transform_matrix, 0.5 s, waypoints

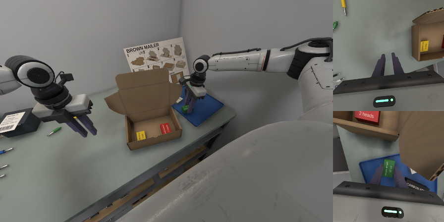R 463 -379 35, 2 10 -99, 98 -22 0, 35. L 500 98 123, 0 0 -100, -27 -96 0, 24. Base. Head -31 48. Camera 138 -41 515, 57 -34 -74, -52 -86 0
right matrix: 0.217 0.976 0.024 0.463 0.970 -0.219 0.104 -0.379 0.106 0.001 -0.994 0.035; gripper: 0.035
left matrix: 0.963 -0.271 -0.003 0.500 -0.271 -0.963 -0.003 0.098 -0.002 0.004 -1.000 0.123; gripper: 0.024
base: 0.000 0.000 0.000
head: -0.541 0.839

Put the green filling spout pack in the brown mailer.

right matrix: 0.218 0.976 0.025 0.462 0.970 -0.219 0.103 -0.367 0.106 0.002 -0.994 0.102; gripper: 0.033
left matrix: 0.963 -0.270 -0.002 0.499 -0.270 -0.963 -0.002 0.097 -0.002 0.002 -1.000 0.123
